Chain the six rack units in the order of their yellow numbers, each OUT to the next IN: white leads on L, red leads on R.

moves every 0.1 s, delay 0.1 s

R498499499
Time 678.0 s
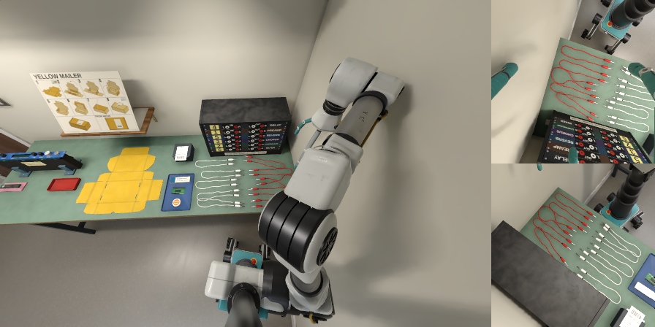C561 R562632338500600499401500516175t500404700i583548700m417548700e520571257

R498495498
R498488498e502491500
R499479497e502482500
R499474498e502475500
R498476499e502476502
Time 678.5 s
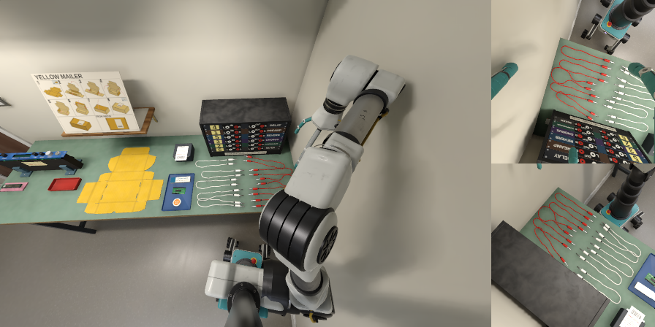C561 R563631339500600499401500516175t500404700i583548700m417548700e520570258

R498484501e502484504
hold
R499497500
hold
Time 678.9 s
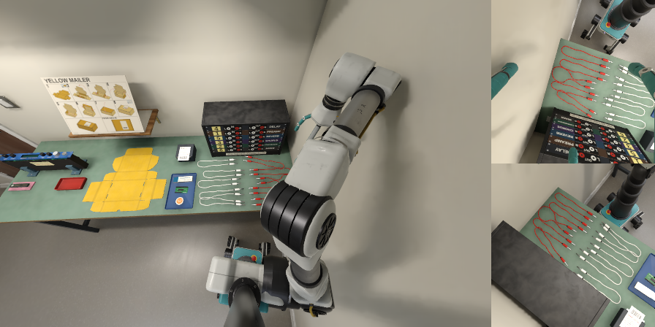C561 R563632343500600499401500516175t500404700i583548700m417548700e521571262

hold
hold
B500504501
R498499499 B500512503
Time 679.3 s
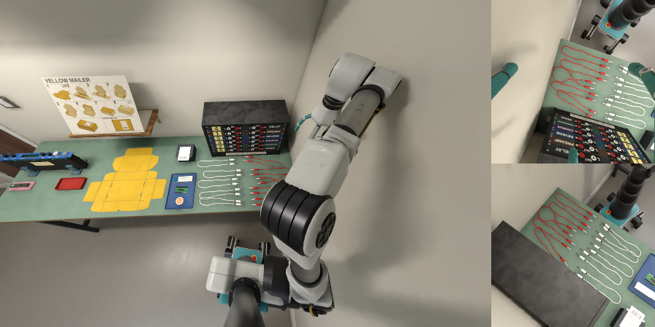C561 R563632343500600499401500516175t500404700i583548700m417548700e521571262

B501524507
B501536510
B501547513
B501555515
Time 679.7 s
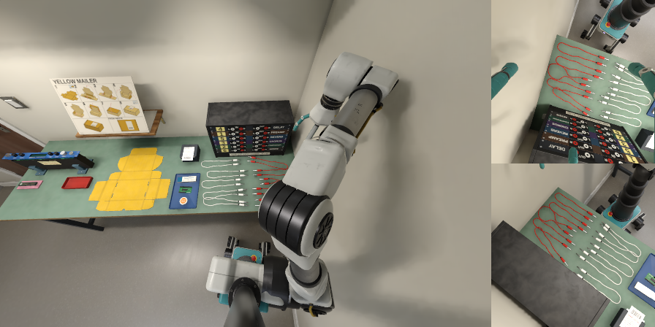C560 R560632344499600500401499516175t500404700i583548700m417548700e515571263

B502561517
B502564518
B502566518
B501567519
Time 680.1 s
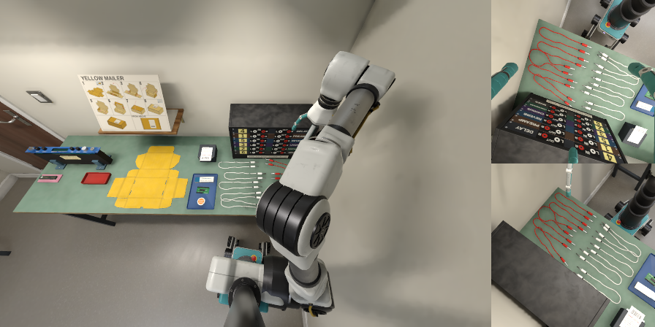C561 R560632344500600499401500516175t500404700i583548700m417548700e518572262

B501566519
B501563518
B502557516
B501550514
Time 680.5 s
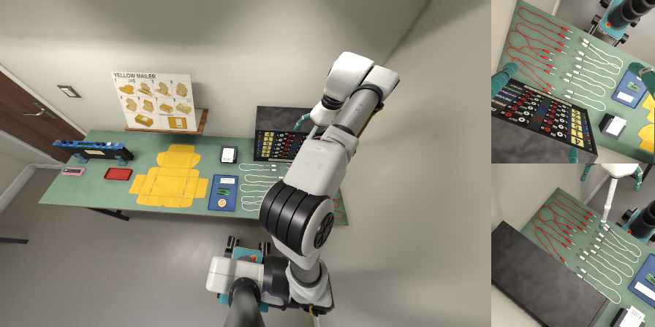C561 R563632343500600499401500516175t500404700i583548700m417548700e521571262

B501541511
B501531509
B501519506
hold
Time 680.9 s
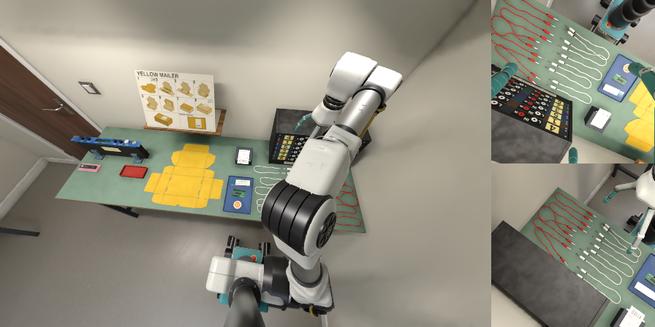C561 R565632343500600499401500516175t500404700i583548700m417548700e523571262

hold
hold
hold
hold
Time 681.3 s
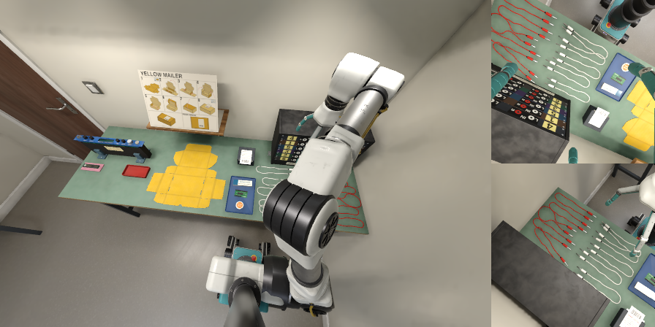C561 R565632343500600499401500516175t500404700i583548700m417548700e524571262

hold
hold
hold
hold
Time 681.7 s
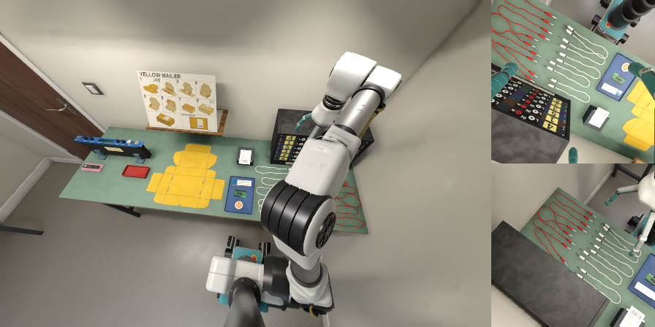C561 R563632343500600499401500516175t500404700i583548700m417548700e521571262

hold
hold
Rt500505499i494497500m506497500
Rt500522505i479488506m521488506
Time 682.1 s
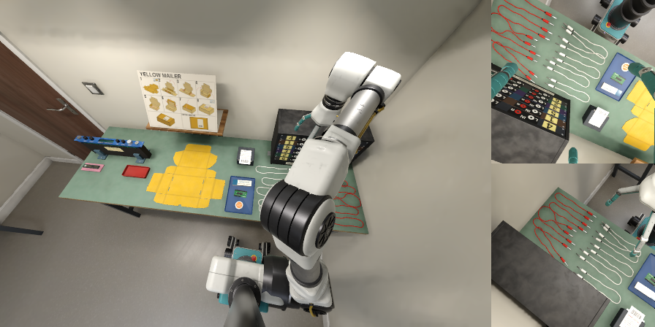C561 R563632343500600499401500516175t500404700i583548700m417548700e521571262

R498499499t500527506i476486506m524486506
Rt500527505i476486505m524486505
Rt500527503i476486503m524486503
Rt500527501i476486501m524486501
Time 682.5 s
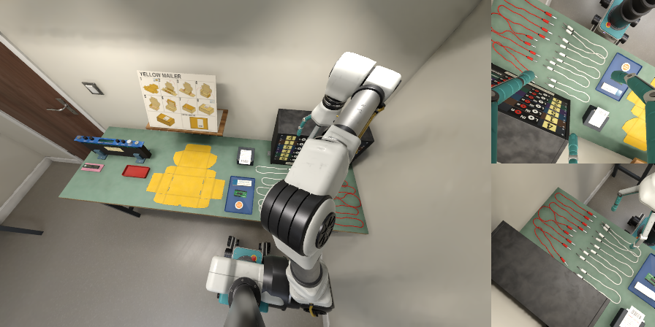C561 R563632343500600499401500516131t500428705i562536705m438536705e521571262

Rt500527499i479488499m524486499
Rt500527498i486492498m524486498
Rt500527496i490494497m523487496
Rt500524495i491495497m520489495
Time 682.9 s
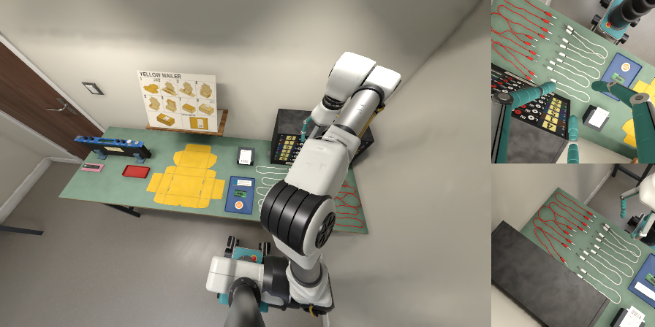C561 R563632343500600499401500516056t500467705i532519705m472516706e521571262

Rt500515495i492495496m513492495
Ri493496496
hold
hold
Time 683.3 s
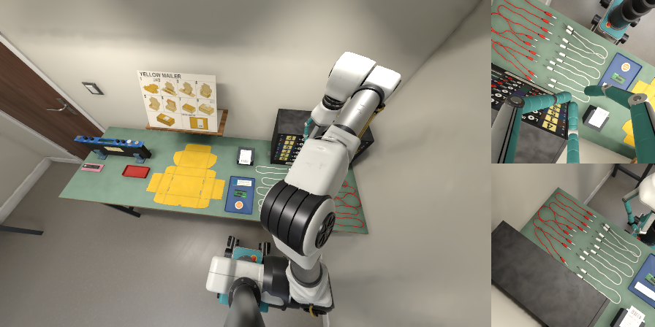C561 R563632343500600499401500516016t500491699i521512701m492505700e521571262

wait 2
R497498498
R496498498
hold
R497498498
hold
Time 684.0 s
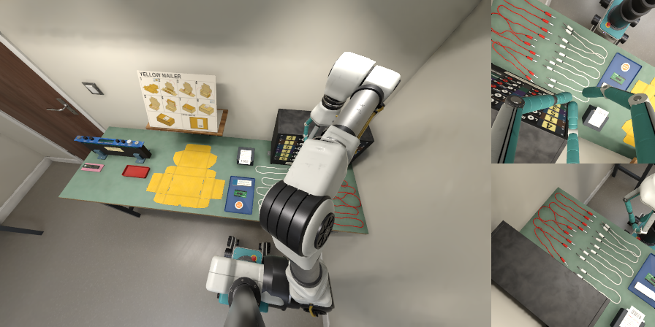C561 R563632343500600499401500516014t500491699i519511700m492504700e521571262

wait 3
R498501499500500501500
R497503500500500503500
R496505501500500505500
R496507502499501506500e505502509
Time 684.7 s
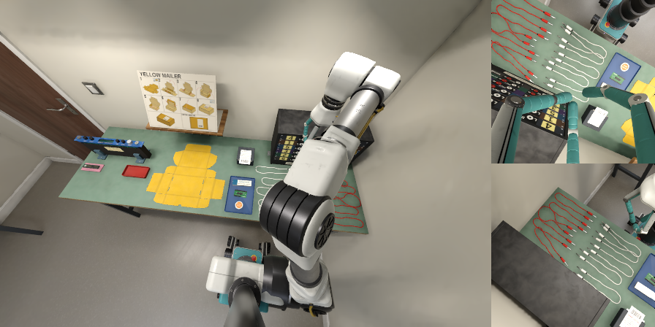C561 R562632343499600499401499516014t500491699i519511700m492504700e521571262

R495509502499501508500e505504512
R494510503499501510500e504505515
R493512504500501512500e506505516
R494513505500502514500e508506517
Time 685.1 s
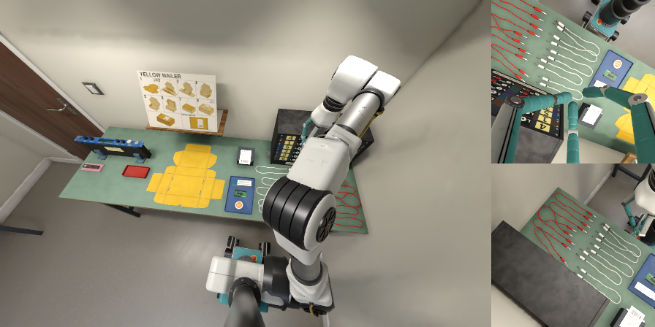C561 R561635344491600498402491517014t500491699i519511700m492504700e522572265

R494514506501502515500e509507519
R495514507501503516500e510508521
R495514509502503518500e510509523
R497514511503504519500e511510526
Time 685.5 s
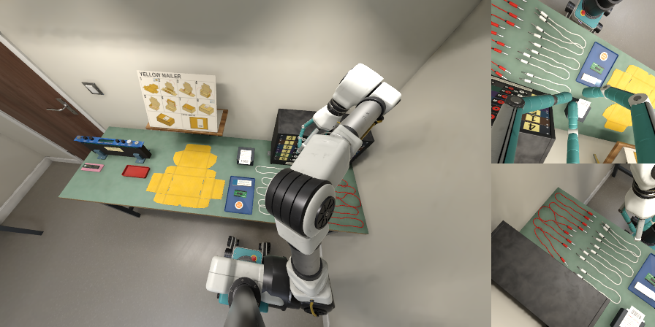C561 R558639346475597499405475519014t500491699i519511700m492504700e524574270

R500514512504505520500e512512528
R504513515506505520500e513515530
R509514516508506520500e515518532
R516514518509507518500e515521534
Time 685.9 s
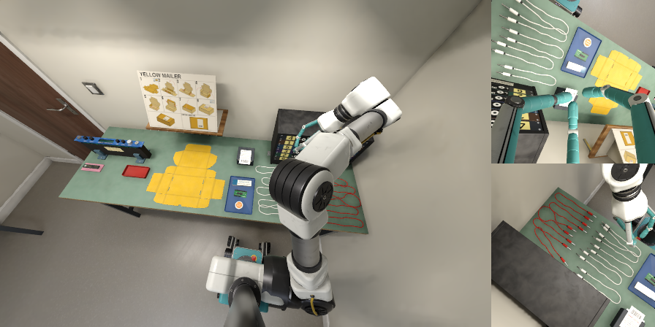C561 R557644351455589504413455522014t500491699i519511700m492504700e527577278

R524515517511508516500e516524536
R532516516511508512500e516527538
R540519512512507507500e517529538
R549522508511506501500e517532538
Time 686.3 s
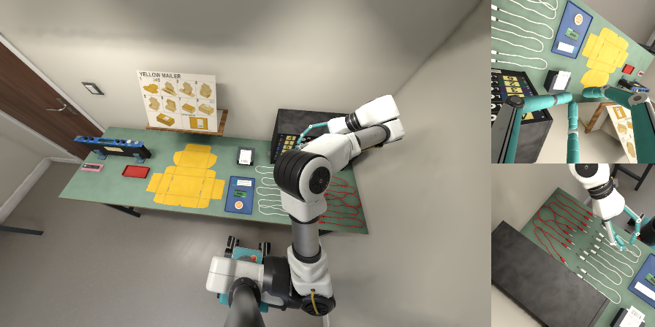C561 R562648357440578517425437523014t500491699i519511700m492504700e531584289

R556526503509505494500e517536538
R561529496506503488500e516540538
R564532490502501483500e515543537
R566532483498498478500e515546536
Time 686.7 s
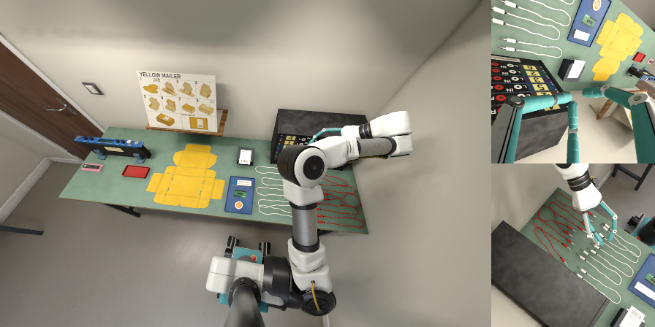C561 R580656360443577529425437520014t500491699i519511700m492504700e536594300

R567531477494495475500e515548534
R566528473491492472500e515552533
R564524470489490471500e513554530
R560519469486487471500e512559528
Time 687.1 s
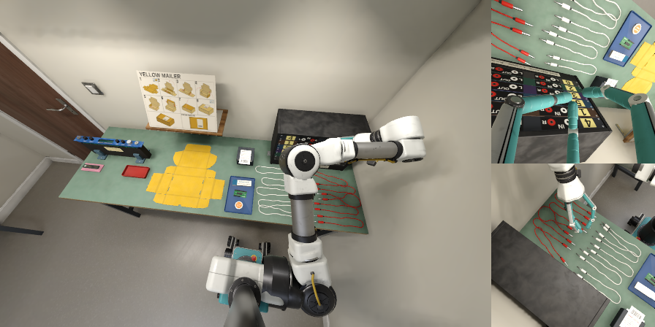C561 R602667353463590524411458519014t500491699i519511700m492504700e540609311

R555513468484485471500e512563526
R549508469481483471500e510566523
R543502472478481471500e509568520
R536498476475479472500e507569515
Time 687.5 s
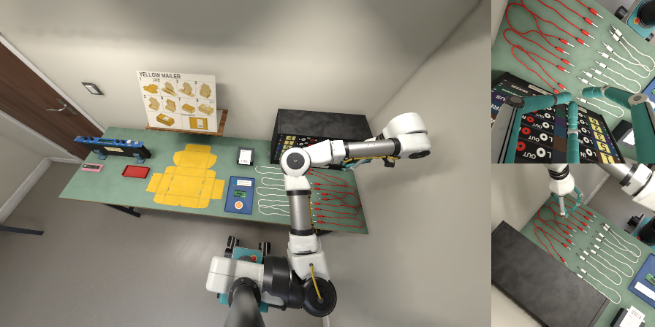C561 R623673342491599505401490509014t500491699i519511700m492504700e543628319

R529493480472478473500e506572511
R521491486469476475500e506573507
R513489492466475476500e505575503
R504489498464475478500e504576498
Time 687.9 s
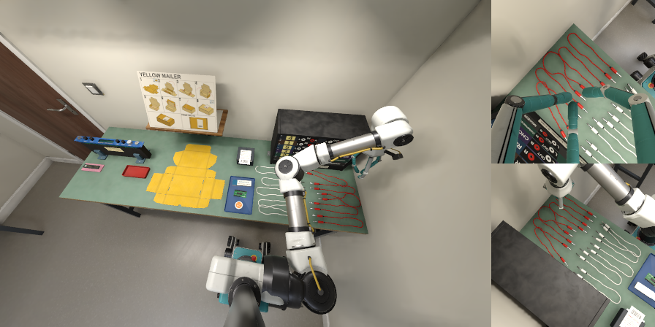C561 R636673334522595478403519484014t500491699i519511700m492504700e544650324

R496489502461476479500e503577493
R489490503459479479500e503578488
R484490500457484478500e503578483
R480489495457490476500e504578477
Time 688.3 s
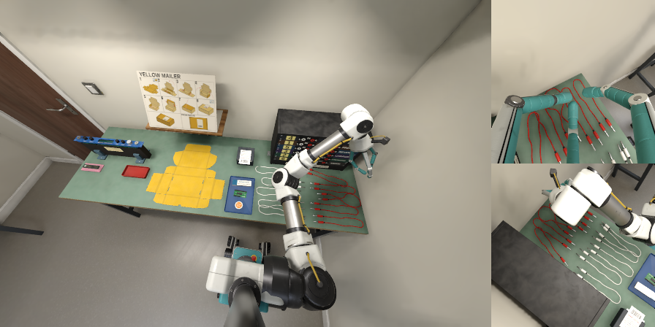C561 R639668332552572453418526449014t500491699i519511700m492504700e544674322

R475486489458496473500e506577472
R470480484460500469500e508576466
R463473481463504463500e512575460
R455463480465505455500e518573454
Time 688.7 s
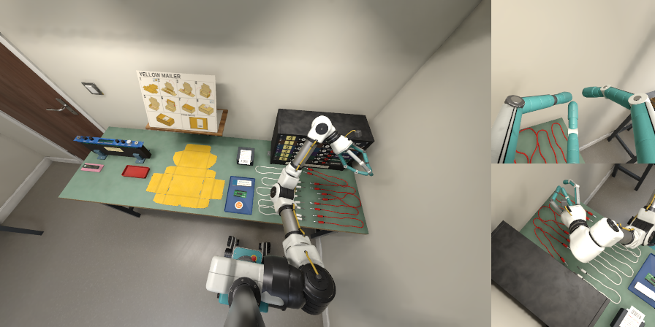C561 R634661328571527435430519432014t500491699i519511700m492504700e545698314

R447446482467505444500e531571448
R443428489469501433500e547563445
R442415497472496427500e564548448
R444411507473491428500e574531454
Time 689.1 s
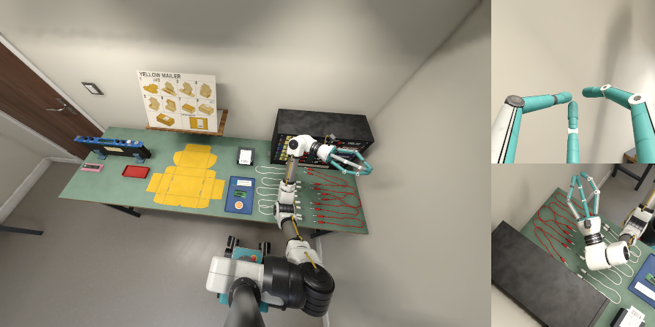C561 R620641322565463433440530426014t500491699i519511700m492504700e552721298

R445416515473487433500e580516460
R444426523471486439500e581505464
R442440529468486444500e580497464
R441456535465487449500e578490464
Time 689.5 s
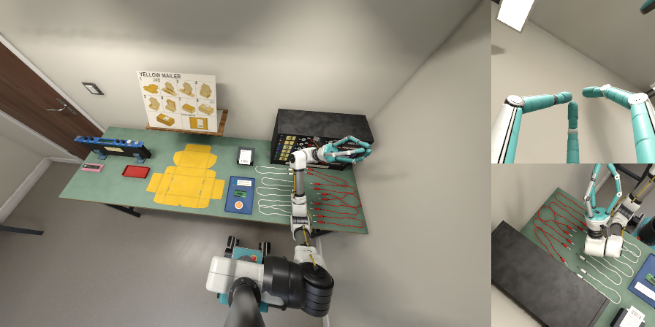C561 R600611328523412458477537410014t500491699i519511700m492504700e575729285

R441472540462489454500e575485462
R444489544459491459500e573480461
R449503547457494464500e569475460
R459517551456498470500e566471460
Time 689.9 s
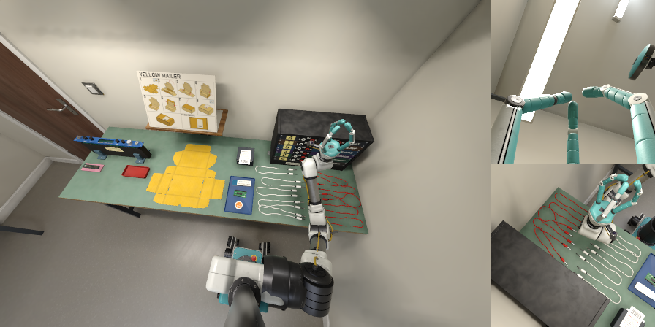C561 R577600343476403495502504400014t500491699i519511700m492504700e597726274

R471528554455502475500e562466461
R485537557456506479500
R499543558457510483500
R512549558459514487500
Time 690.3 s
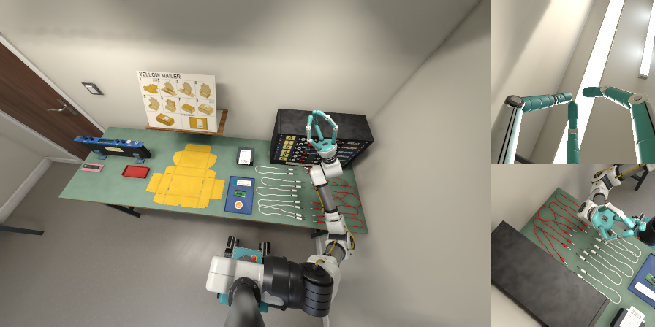C561 R564610364450422538497457410014t500491699i519511700m492504700e615717262

R523555556460517489500
R531561552462518490500
R537566546463518489500e532458477
R541571537464517489500e528459479
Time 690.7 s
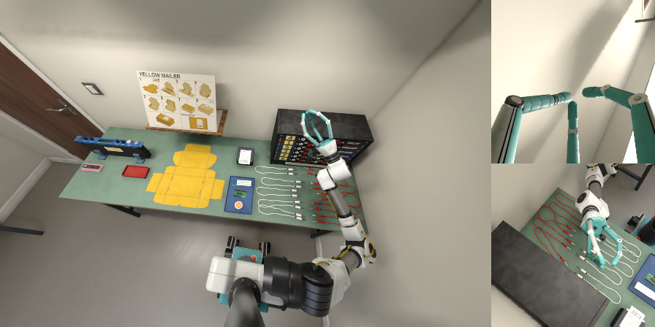C561 R569629385450454574477425438014t500491699i519511700m492504700e627706254

R541576528465515488500e524462480
R540578517465514487500e521464481
R541578508466512487500e519465482
R541577498467511487500e517467483
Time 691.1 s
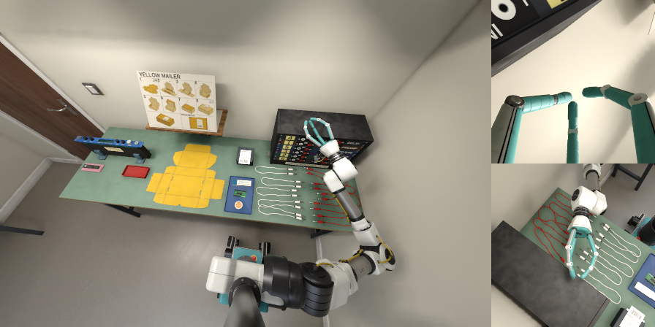C561 R584655397462492592460412475014t500491699i519511700m492504700e635695249

R539574489468509488500e515468483
R538572481468508488500t500496502e513470484
R538577478468506489500t500476508e510475485
R538582475468505490500t500476510i503486499m502498499e509478484
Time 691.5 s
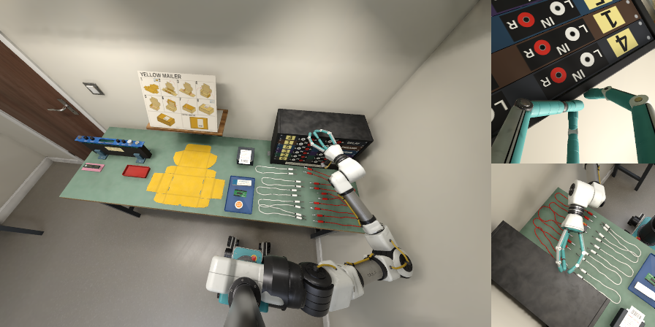C560 R597677396473526593447416508022t500515690i517521700m491506700e641685246

R539590469467504491500t500476512i499479499m507482496
R539589469468503492500t500475509i494475499m518461493
R535587465469502492500t500491503i493481497
R530577464469503493500t500496500i506491500m543425497
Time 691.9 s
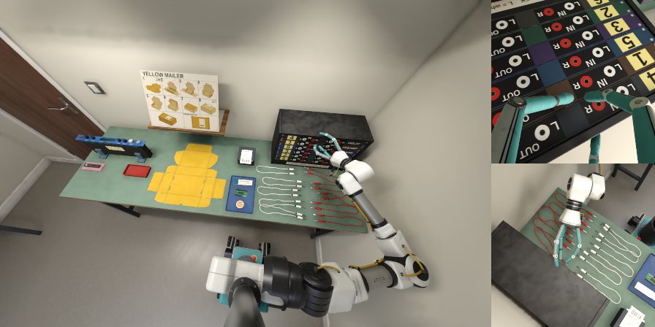C560 R610692387480550584440426530061t500493700i512516698m455569699e647676240

R527574464468503495500t500506498i514491503m558417501
R525569466468503498500i511498502
R522563467469504500500t500503499i504503501
R519560469470504502500
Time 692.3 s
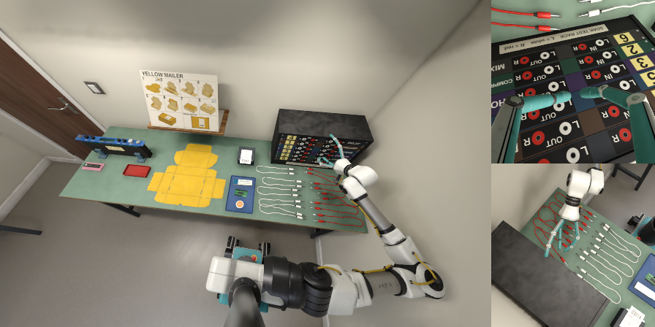C560 R617704376486565575432439541099t500490700i518509699m400594674e649670234

R518557473472505504500
R516553477474505505500
R514549481475505507500
R508524497
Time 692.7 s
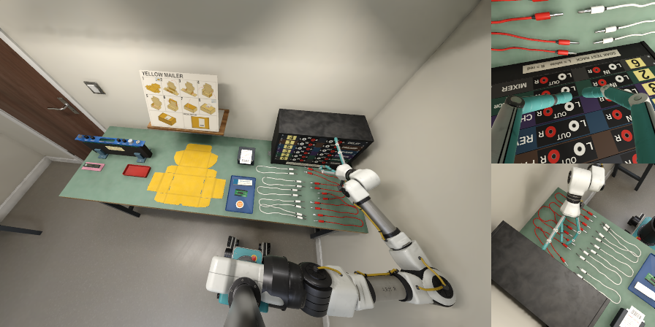C560 R621716365490577563430450550070t500491699i519511699m426557701e649666230

hold
hold
R495497497497501500500
hold
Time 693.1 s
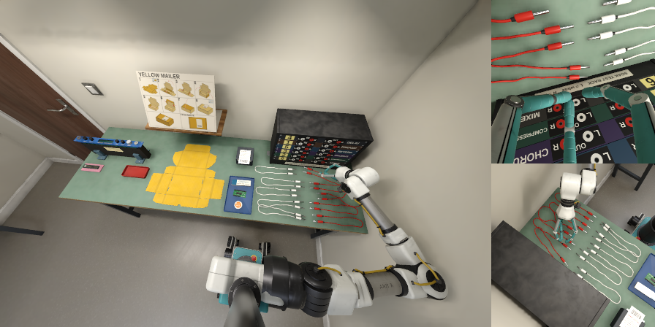C560 R619723361487584553434453559014t500490700i519511699m493497698e644669233

hold
R499499498
hold
hold
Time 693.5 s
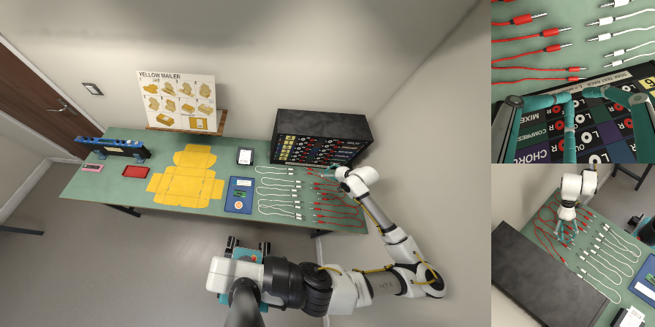C561 R619723360488585552434454560014t500490700i519511699m493497698e644670233

R500500499
hold
R500500499
hold
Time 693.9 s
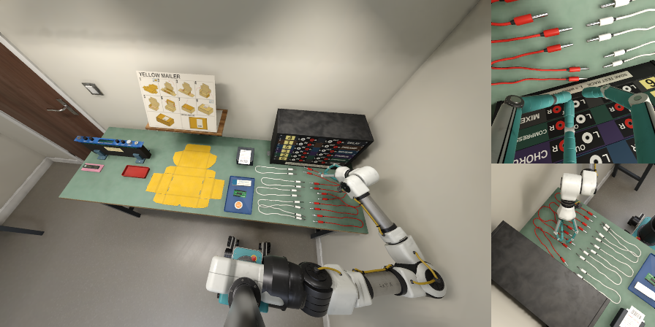C561 R620723360488585552434454560014t500490700i519511699m493497698e644670233

hold
R498502503498496498500
R498507507496491496500
R497515515493484493500
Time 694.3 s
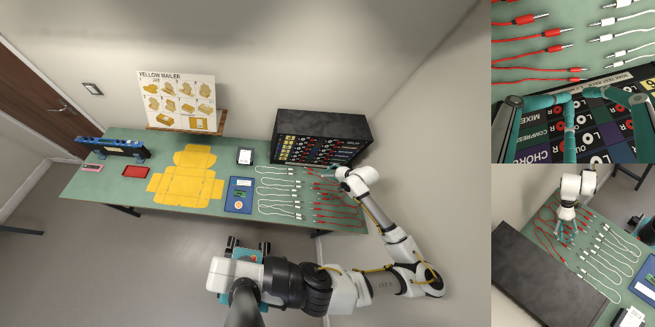C561 R620723361487585551433455559014t500490700i519511699m493497698e644670233

R496523521490478491500e489524545
R495534526489470489500e483528558
R493542530488464489500
R492545531488460489500
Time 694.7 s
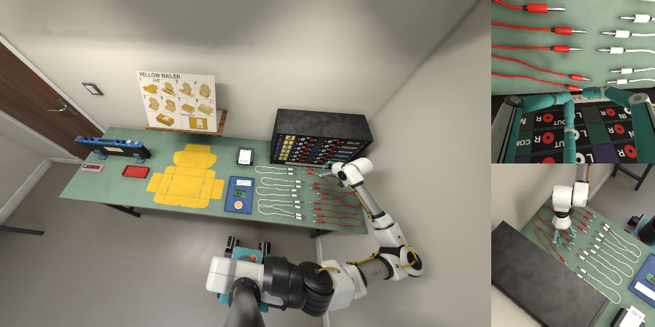C561 R619730366485590540419465547014t500490700i519511699m493497698e641677246

R492543530489459490500
R493535526491461492500
R495526521493465494500
R497516514495471496500
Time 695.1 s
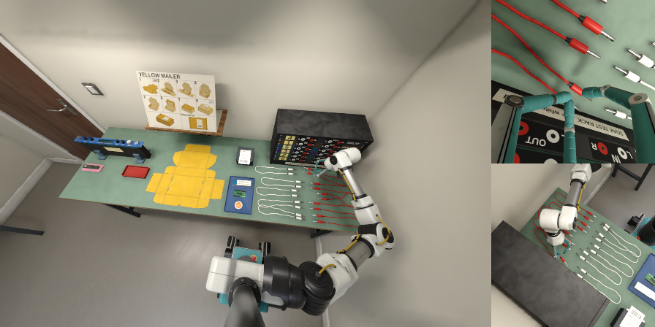C561 R617746374481596519402479507014t500490700i519511699m493497698e632685266

R498510509496478498500
R498505504498486498500
R498502501499493499500
hold
